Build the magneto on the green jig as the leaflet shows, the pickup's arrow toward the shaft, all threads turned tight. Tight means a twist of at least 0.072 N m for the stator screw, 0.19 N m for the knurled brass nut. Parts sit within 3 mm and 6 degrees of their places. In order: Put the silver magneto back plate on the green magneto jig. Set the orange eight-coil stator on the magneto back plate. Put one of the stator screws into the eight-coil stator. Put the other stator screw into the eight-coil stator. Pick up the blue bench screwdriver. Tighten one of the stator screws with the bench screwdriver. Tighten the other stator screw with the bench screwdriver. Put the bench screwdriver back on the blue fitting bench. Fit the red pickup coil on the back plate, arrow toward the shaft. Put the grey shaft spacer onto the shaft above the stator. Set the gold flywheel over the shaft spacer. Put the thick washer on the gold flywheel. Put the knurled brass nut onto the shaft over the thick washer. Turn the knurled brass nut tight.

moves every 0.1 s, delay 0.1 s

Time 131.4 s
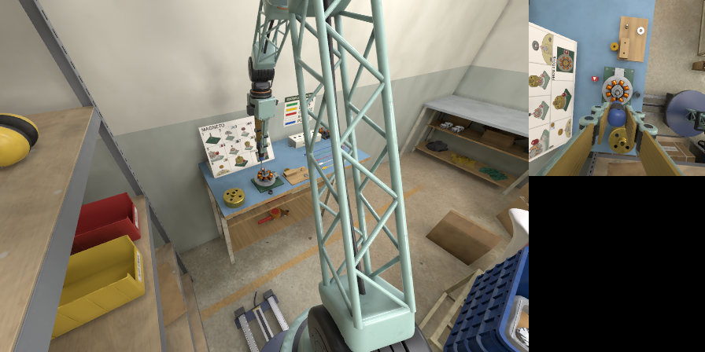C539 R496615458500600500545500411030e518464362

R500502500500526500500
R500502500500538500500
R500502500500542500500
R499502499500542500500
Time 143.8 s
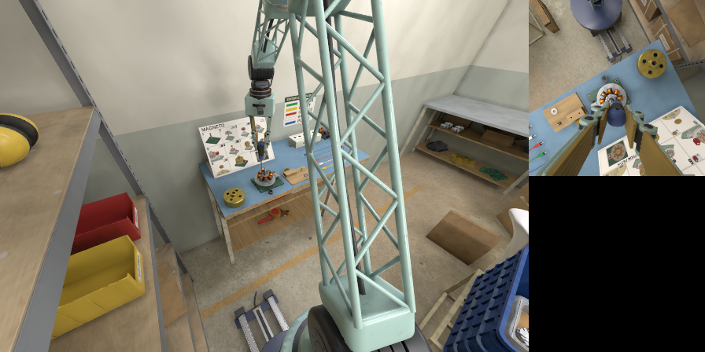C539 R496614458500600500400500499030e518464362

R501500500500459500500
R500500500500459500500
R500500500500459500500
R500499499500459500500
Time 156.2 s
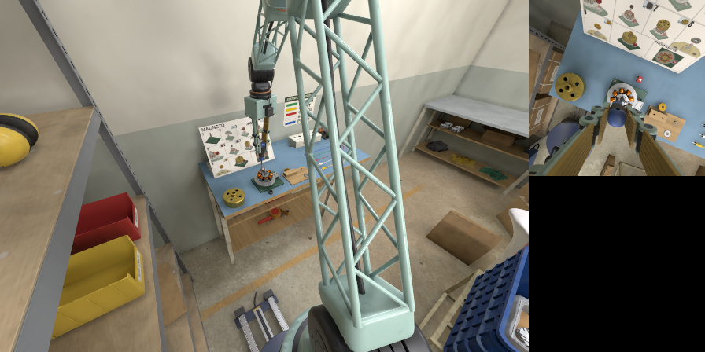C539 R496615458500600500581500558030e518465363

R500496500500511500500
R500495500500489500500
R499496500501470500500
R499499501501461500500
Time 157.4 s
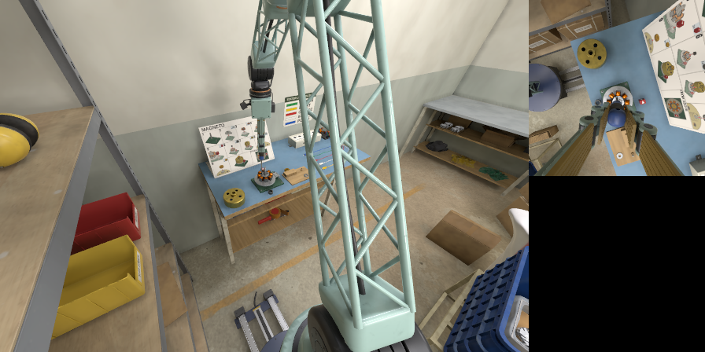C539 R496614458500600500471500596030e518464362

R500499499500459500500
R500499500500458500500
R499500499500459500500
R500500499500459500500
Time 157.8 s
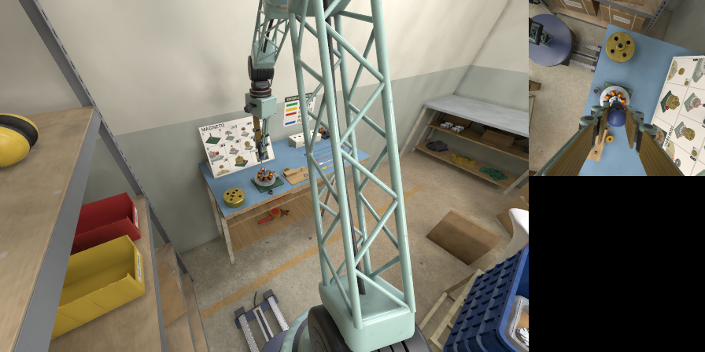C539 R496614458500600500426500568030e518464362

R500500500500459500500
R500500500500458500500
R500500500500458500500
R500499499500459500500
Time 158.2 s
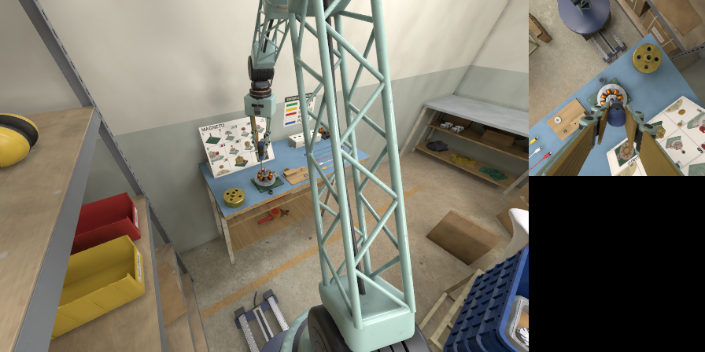C539 R496614458500600500400500506030e518464362

R500499499500459500500
R500500500500459500500
R501500500500459499500
R501500500500458500500
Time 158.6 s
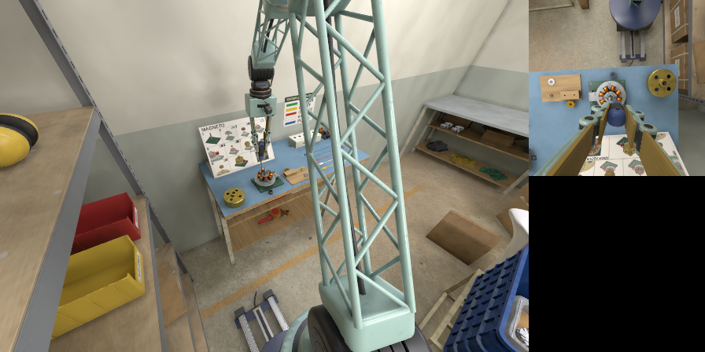C539 R496614458500600500414500448030e518464362

R500500500500458500500
R500500500500459500500
R500500500500459500500
R501499500500459500500
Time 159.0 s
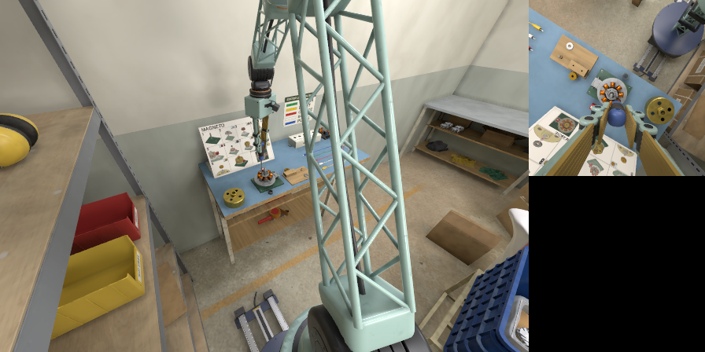C539 R496614458500600500452500412030e518464362

R501499500500459500500
R500500500500459500500
R500500500500458500500
R500500500500458500500
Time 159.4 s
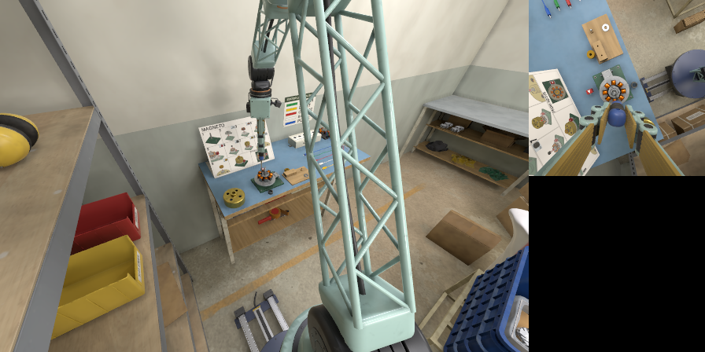C539 R496614458500600500511500401030e518464362

R500500500500469500500
R500501500501486500500
R500502500500497500500
R500504500
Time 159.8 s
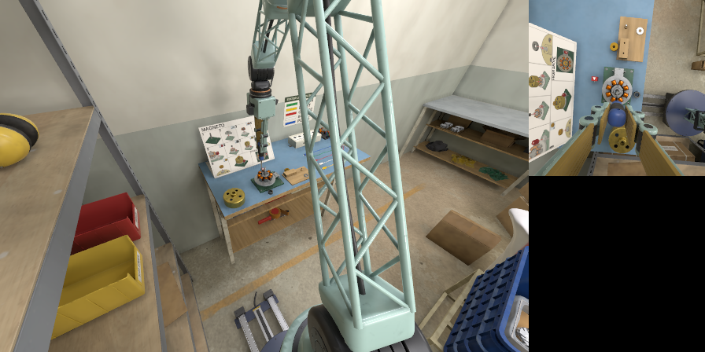C539 R496615458500600500545500411030e518464362

R500504500500500500500
hold
hold
R500501500
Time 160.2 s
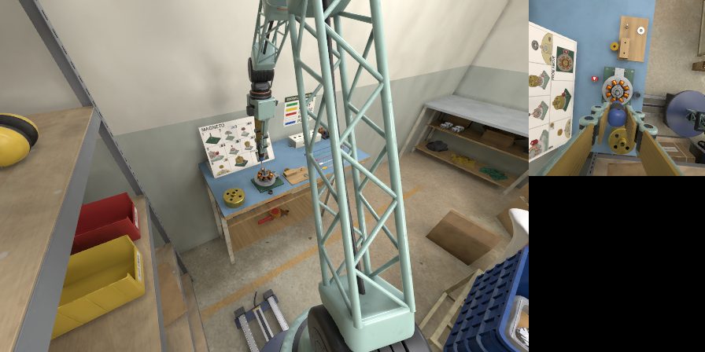C539 R496615458500600500546500411030e518464362

hold
R500501500500510500500
R500502500500527500500
R500502500500539500500
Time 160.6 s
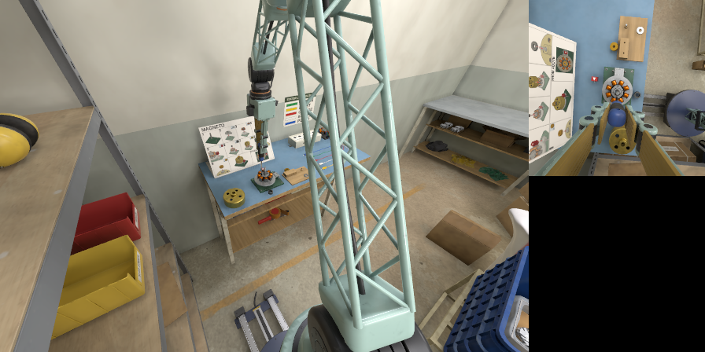C539 R496616458500600500530500404030e518465362

R500503500500543500500
R500503500500543500500
R500503500500543500500
R499503500500543500500
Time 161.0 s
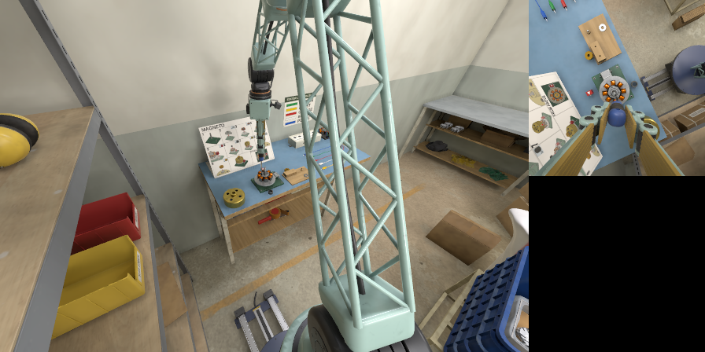C539 R496616458500600500476500403030e518465363

R499502500500543500500
R499502500500543500500
R500502500500543501500
R500502500500543501500
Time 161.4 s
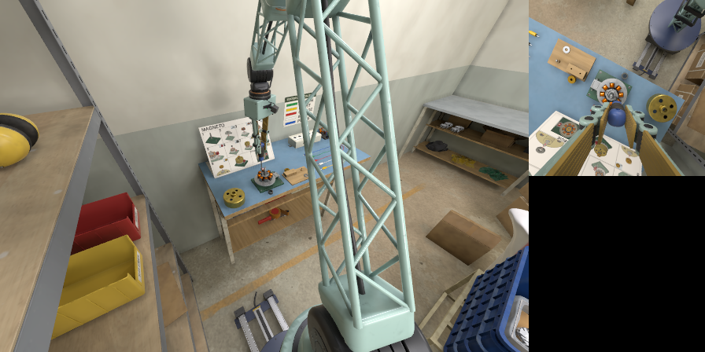C539 R496616458501600500424501436030e518465362

R500502500500543501500
R500502500500543500500
R500502501500543501500
R500502501500543501500
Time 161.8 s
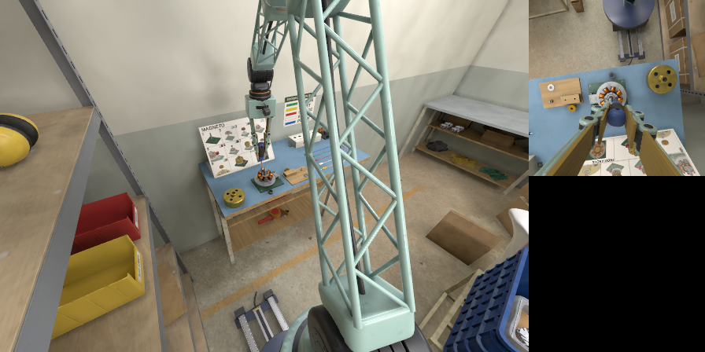C539 R496616458501600500400501500030e518465363

R500502501500543501500
R499502500500543500500
R499502501500543500500
R500502501500543500500
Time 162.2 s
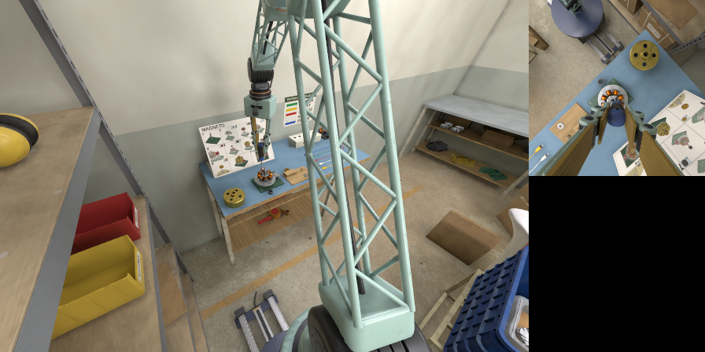C539 R496616458501600500414501552030e518465363

R501502501500543501500
R501502501501544501500
R500502501501541500500
R499503500500527500500
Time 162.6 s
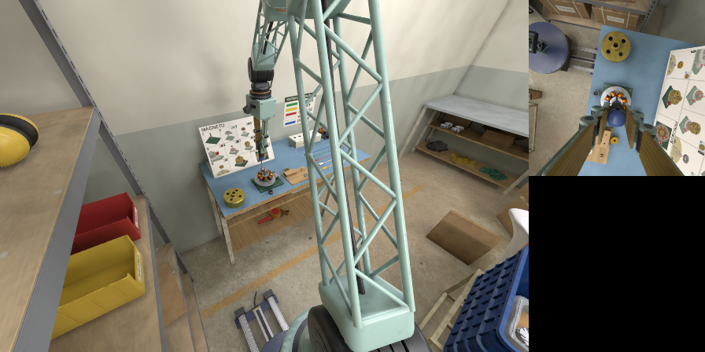C539 R496616458500600500460500592030e518465363

hold
hold
hold
R500502501500498500500
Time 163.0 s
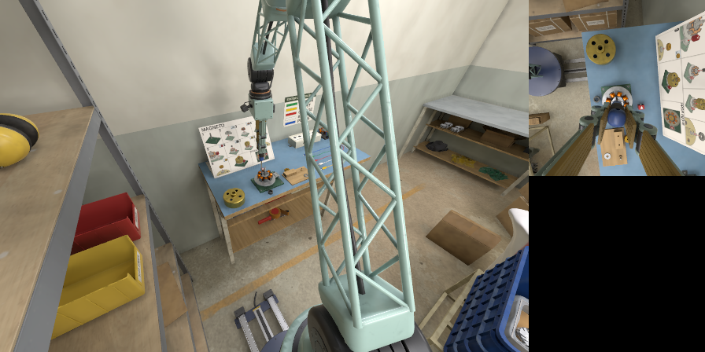C539 R496616458500600500474500596030e518465363

R500501501500495500500
R500497500500495500500
R500493500
R500487500
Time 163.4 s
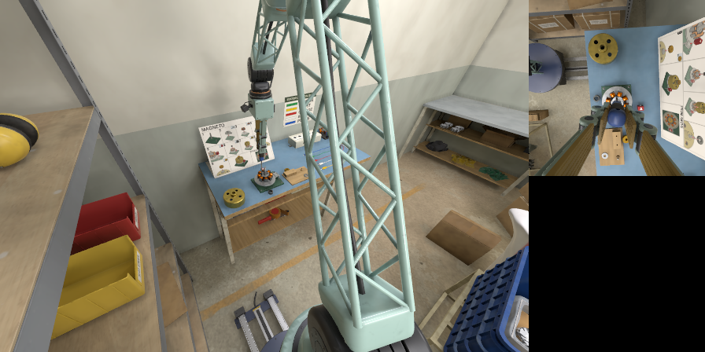C539 R496614458500600500469500595030e518465362

R500483501
R500471500
R501461500
R505461505501503502500
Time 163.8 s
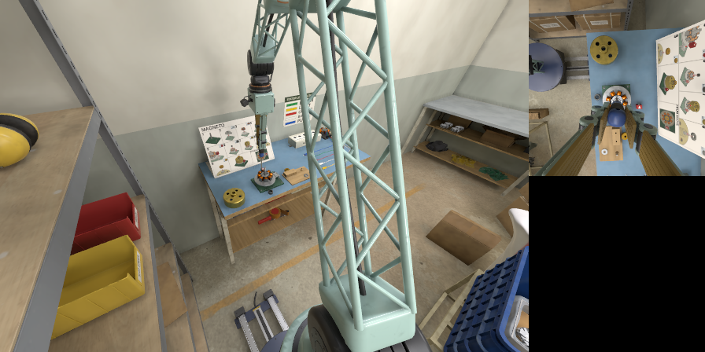C539 R496605458500600500469500595030e519461357

R510472513501508505500
R519492524502514509500
R527509534503519512500
R532521539505522514500
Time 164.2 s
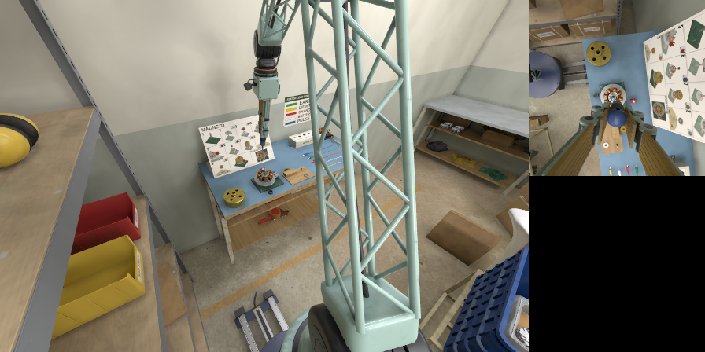C539 R503597467490599503487495599030e527461359

R533523540506523514500
R534523540507523513500
R534523541507524513500
R534523541507524513500
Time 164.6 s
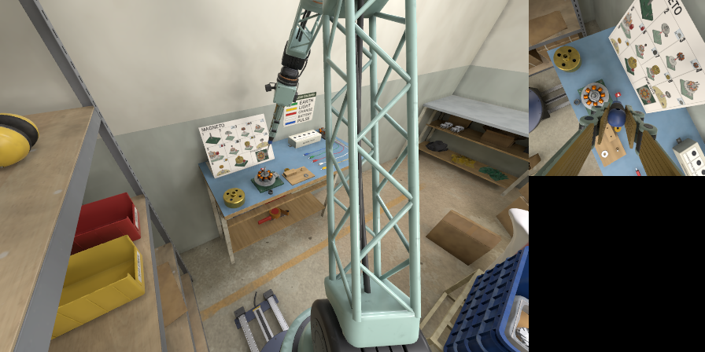C539 R515606482476596514516490598030e539467368

R534523541507524513500
R534523540507524513500
R534523540507525514500
R534523540507525514500
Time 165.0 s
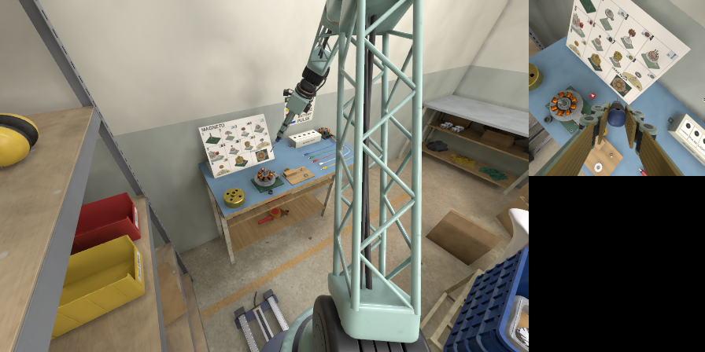C539 R530616501464587533554491584030e551475377

R534523540507524513500
R532524540506523512500
R527523540506522511500
R514521540505516508500
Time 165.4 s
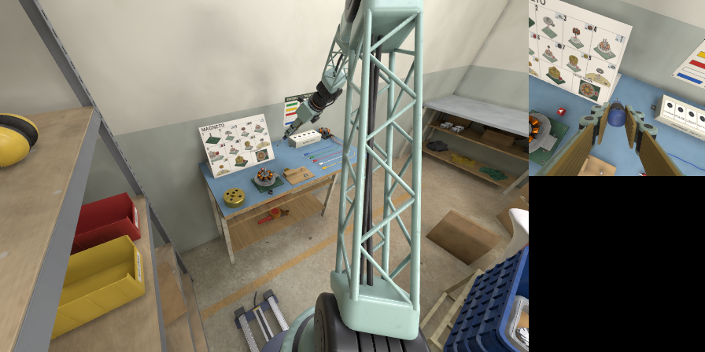C539 R541624515462579548576497565030e560484385

R499520539504510504500
R486519539502505501500
R478517538502503500500
R475516537
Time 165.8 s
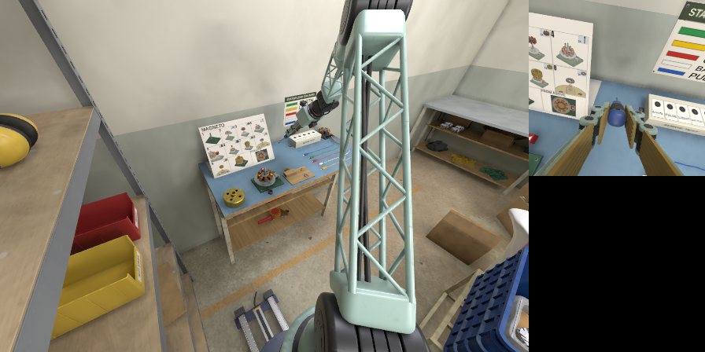C539 R539633533463575555583501555030e557496395

R476516534
R483513525
R491509515
R494509509
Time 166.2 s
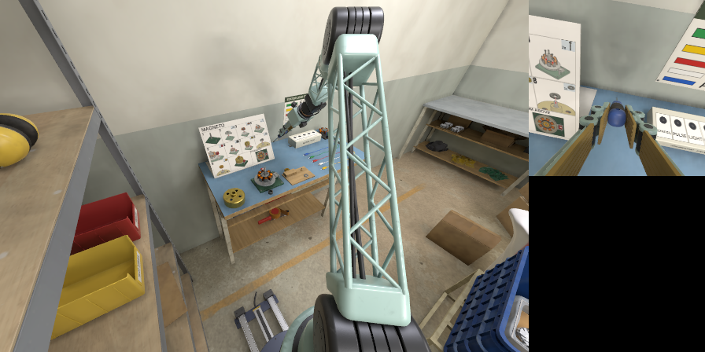C539 R532638544464575556584500555030e553504402

R494514508
R496521505
R500521500
R505522493
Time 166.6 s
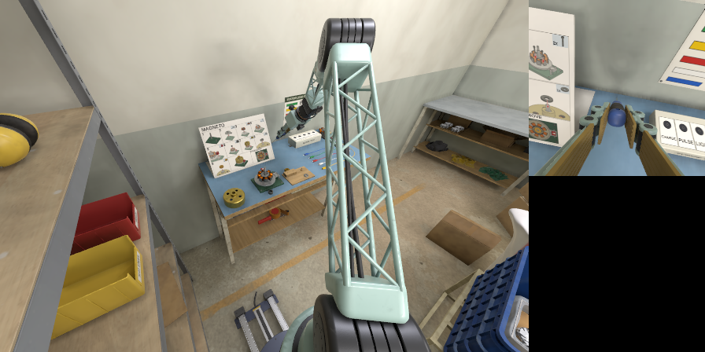C539 R530645546464574557584500554031e553510406

R508525487
R509528485
R508528486
R507528488
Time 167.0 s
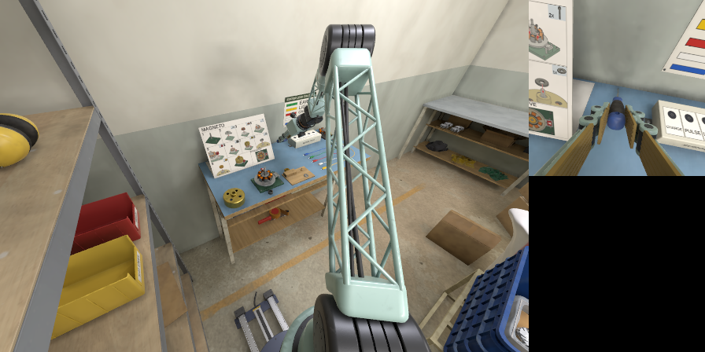C539 R534655541463573558584499554031e555512407

R506528489
R505526491
R504523493
R502520495
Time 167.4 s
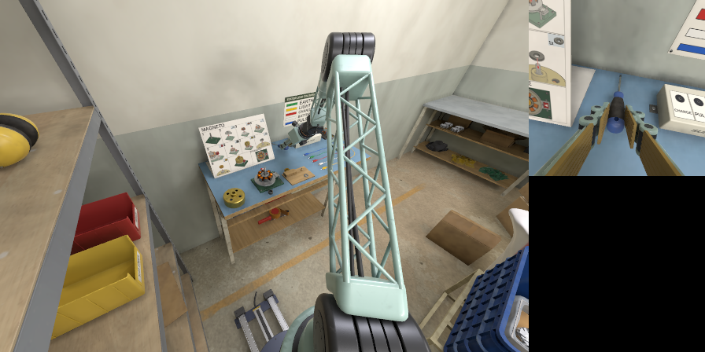C539 R536666537463573557584500554031e557517409

R501516496
R501511497
R501508498
hold
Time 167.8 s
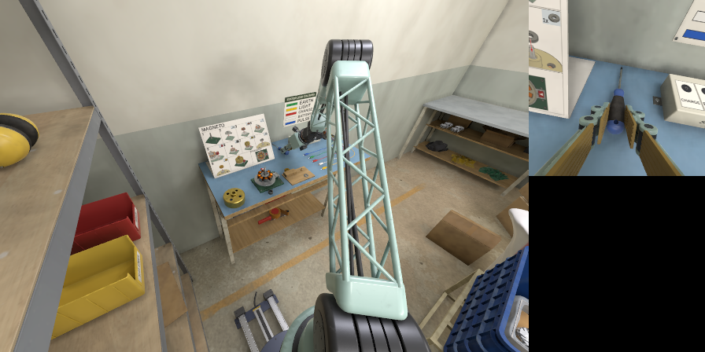C539 R537670537463573558584500554031e558520411

hold
R499504498498500499512
hold
hold
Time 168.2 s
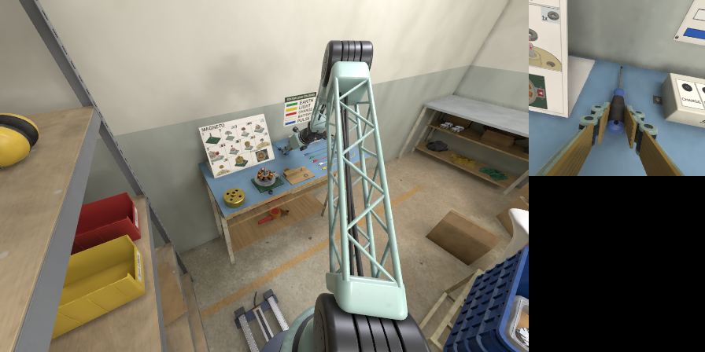C539 R537671536463573557584500554033e558520411

hold
hold
hold
hold
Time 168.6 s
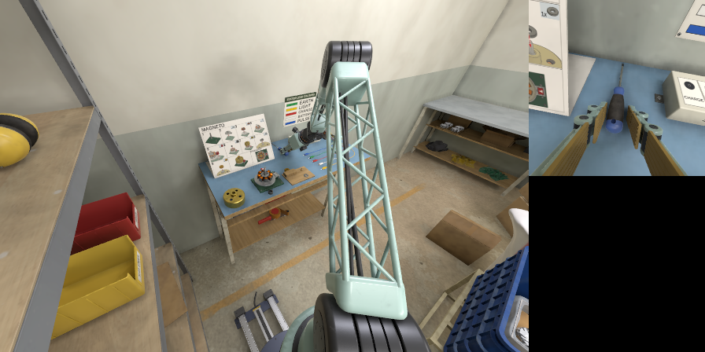C539 R536671536463574556584500554043e558520411

R502494498
R503487494
R504476489500498499500
R501472484499494498500
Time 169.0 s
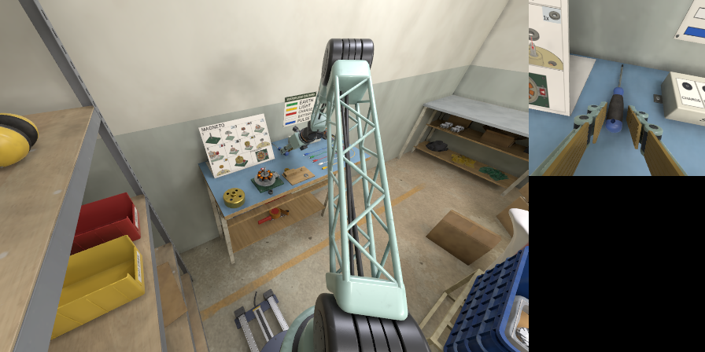C539 R537668534464574556584500555043e558515408

R490476476498485496500
R478486469497476493490
R468497463496469491500
R464502460496464490500
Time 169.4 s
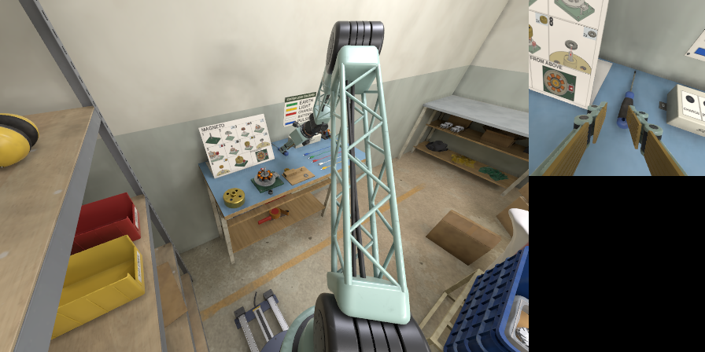C539 R530659522456579543563494577037e557508404

R463505459495462490500
R463505458495462490500
R463505458495463490500
R463504458495463489500
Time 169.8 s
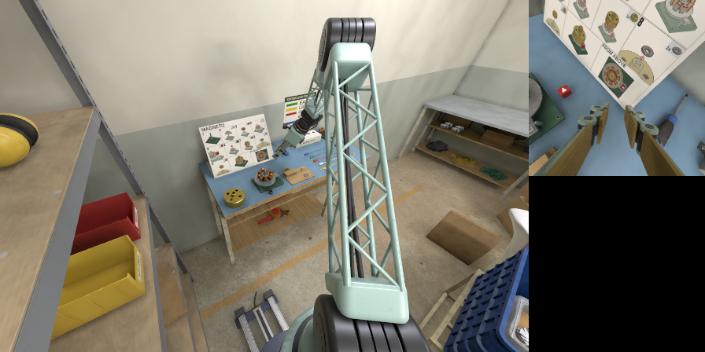C539 R515661505454587515515491598033e548508405

R464504459494463489500
R466504462495465490500
R474504470495472492500
R482502479496481494500
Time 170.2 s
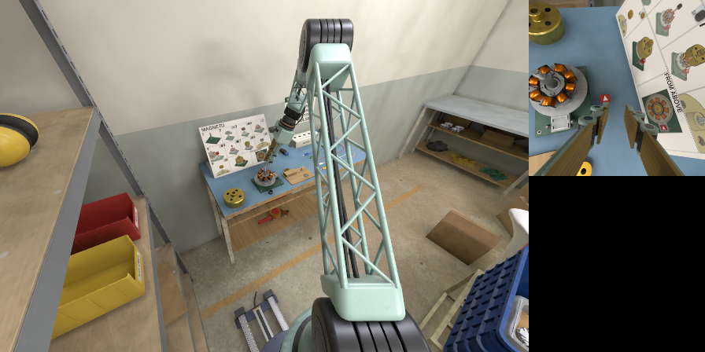C539 R502662491464593493472496596033e534509406

R491501489497490497500
hold
hold
hold
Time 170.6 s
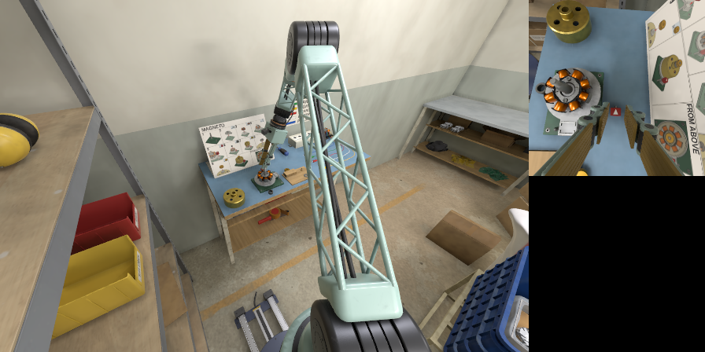C539 R499662487469594486460500592033e531510406

hold
hold
R499504499500497500500
R498508498500495500500
R497513498500495500500
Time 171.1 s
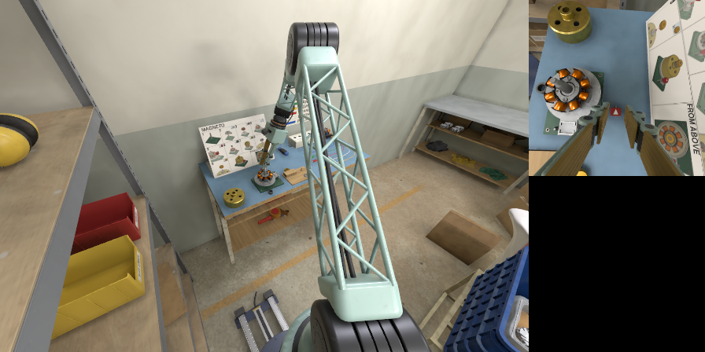C539 R499663487469594485457500590033e531511407

R497515498500495500500
R497513498500496500500
R498509499
hold
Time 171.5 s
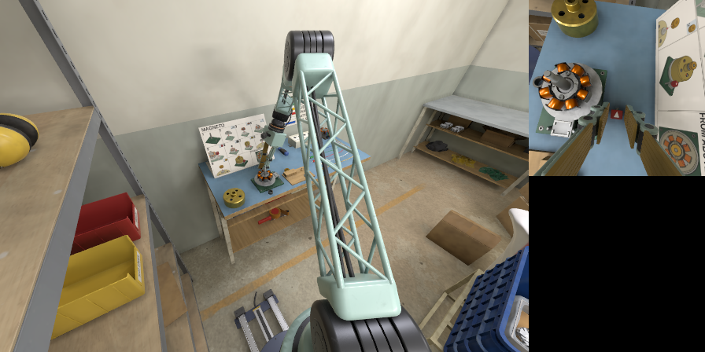C539 R497669486470594483452500588033e529515409

hold
R500500500
R500500500500500500467
hold
hold
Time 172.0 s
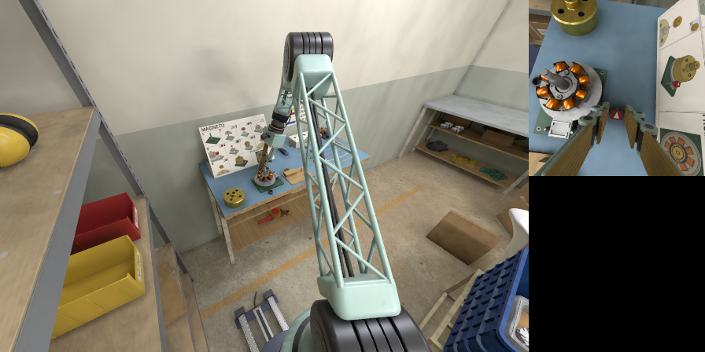C539 R497669486470594483452500588033e529515409

hold
hold
hold
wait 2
R500496500
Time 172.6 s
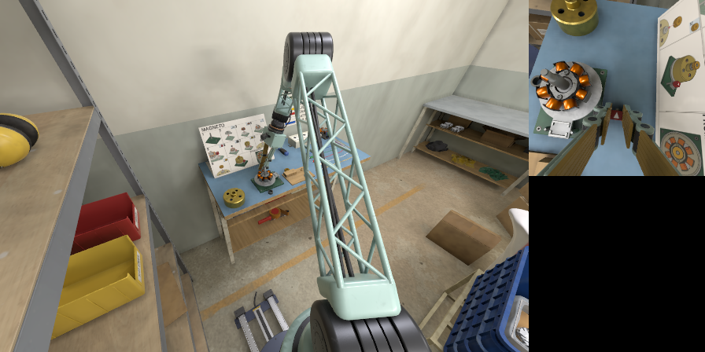C539 R497669486470594483452500588022e529515409

R501490499
R502479498
R505470496
R511463491
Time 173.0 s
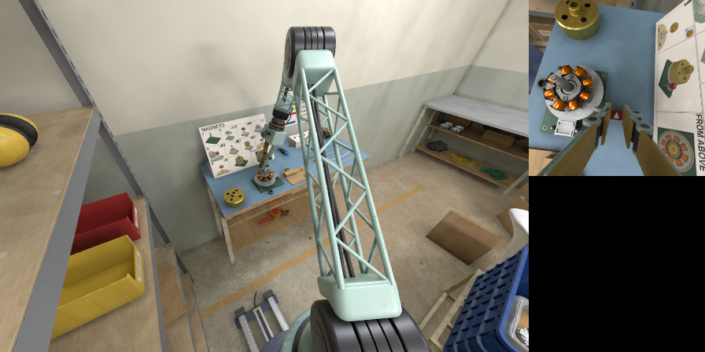C539 R498662485470594484452500588022e530509406

R517464486
R524471479499499500500
R529483475
R530498474
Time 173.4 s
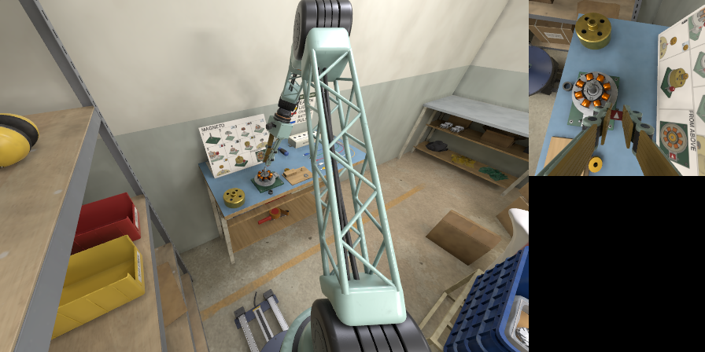C539 R508650477470594485452499588022e536497397

R527509477498499500500
R519517484
R512519490
R505516496
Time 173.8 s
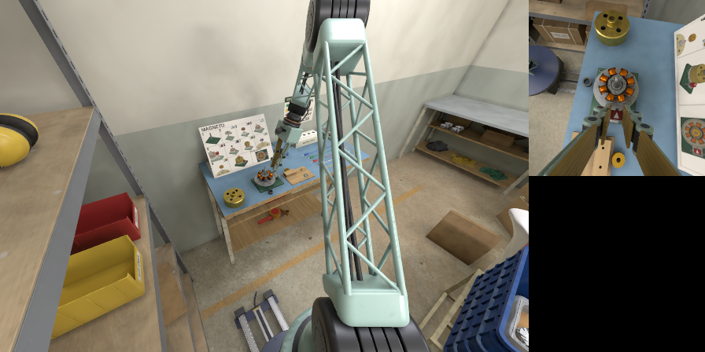C539 R516655470469594483451500587022e541496397

R502510499
R500504500
R500502500
hold
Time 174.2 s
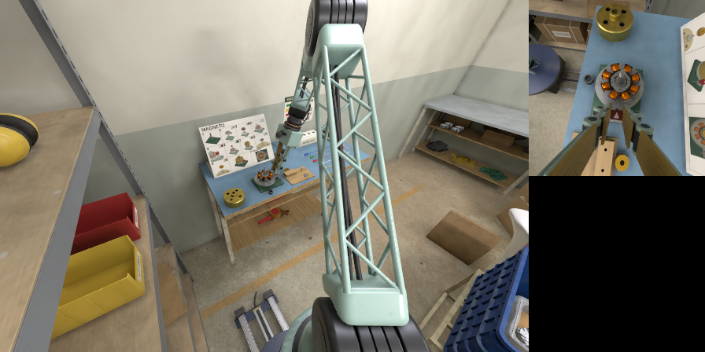C539 R517658469470594483451500587022e541498398

hold
R499501499499500494500
R499502499498501490500
R498503500499501490500
R499504500
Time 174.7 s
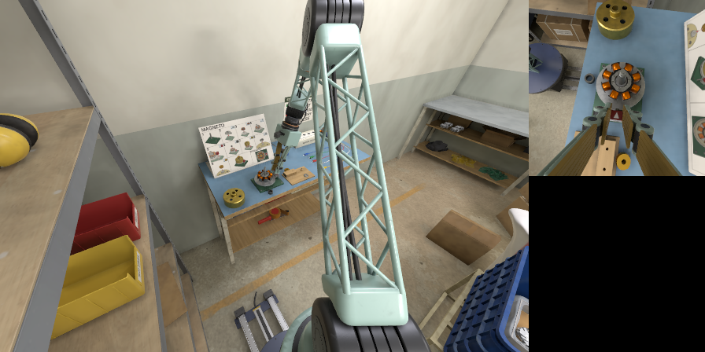C539 R517659469478596482452506588022e537497398

R498503500
R497501501
R497501501
R497501501
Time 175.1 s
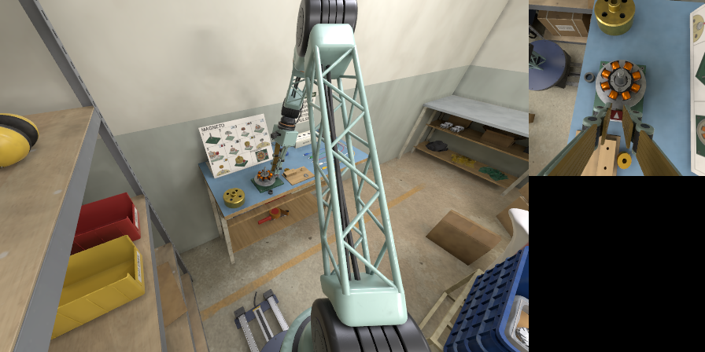C539 R516659469480596482452507588022e535498398

hold
hold
R500501500501501503500
R501501500501501505500
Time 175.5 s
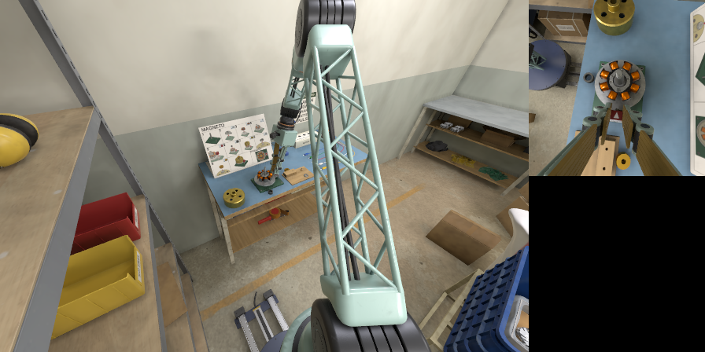C539 R515659470481596482452507587022e535498398

R502502500501500507500
R503502500501500507500
R502503500500500505500
R501502500
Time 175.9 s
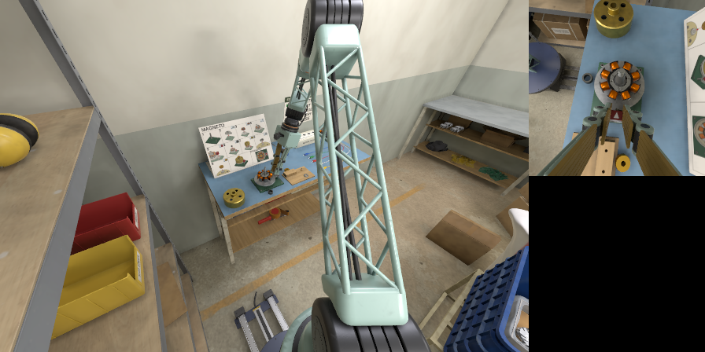C539 R517660469472595484452501588022e541498398

R500502500
R500502500500500500500
hold
hold
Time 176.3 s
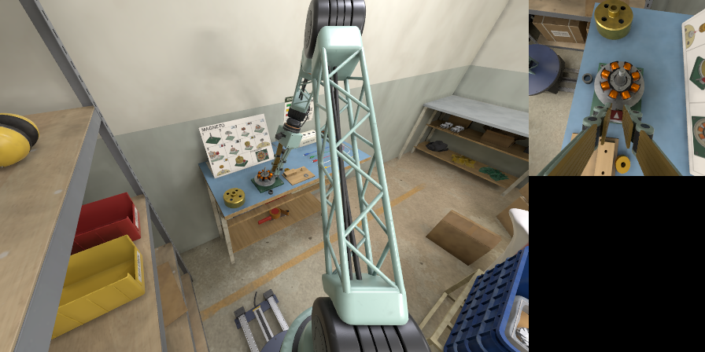C539 R517660469470594483452500588022e541498399

R500504500
R500506500
R500508500
R500509500
